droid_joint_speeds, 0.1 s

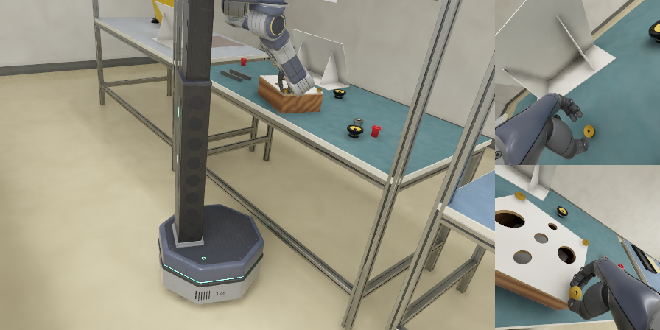R joints -24 43 -68 86 2 -103 88, 350 157 937, 0 0 -100, 100 -3 0, 20, tips 14 28 125, 25 62 126, 6 64 126, -10 43 56, -22 41 51. L joints 69 71 -103 46 79 -31 9, 543 596 876, 0 0 -100, -91 -42 0, 38, tips 15 -20 125, 24 -73 126, 6 -73 125, -10 -40 66, -21 -39 59. Torso joints 670. Base. Camera -398 -1528 1502, 30 83 -48, 95 -28 10

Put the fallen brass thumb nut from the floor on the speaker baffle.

[0.94, -0.08, -0.52, 0.51, 0.39, 1.16, -1.69, 0.73, -0.001, -0.020, 0.002, 0.002, 0.020, 0.000, 0.000, 0.017, 0.002, 0.000, 0.000, 0.000, 0.000, 0.000, 0.000, -0.01, -0.01, 0.00, -0.02, 0.01, 0.01, -0.02, 0.60, 0.000, 0.000, 0.000, 0.000, 0.000, 0.000, 0.000, 0.000, 0.000, 0.000, 0.000, 0.000, 0.000, 0.000, 0.000, 0.004, 0.000, 0.000, 0.00]
